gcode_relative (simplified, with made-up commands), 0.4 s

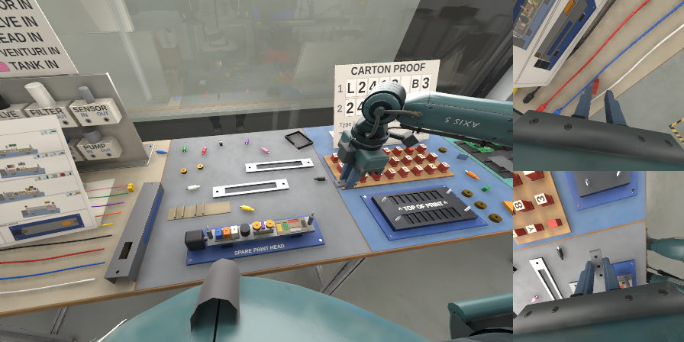R 419 -288 926, 0 0 -100, -100 -1 0, 17. L 329 710 859, -1 0 -100, -82 -57 1, 24. Base. Head -8 45. Camera 110 -11 1305, 70 -10 -71, -14 -99 0

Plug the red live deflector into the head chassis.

T1 G91 G1 X0.0 Y0.0 Z0.0 A0.0 B0.0 C0.0 S0.0
T2 G91 G1 X0.7 Y0.9 Z-5.0
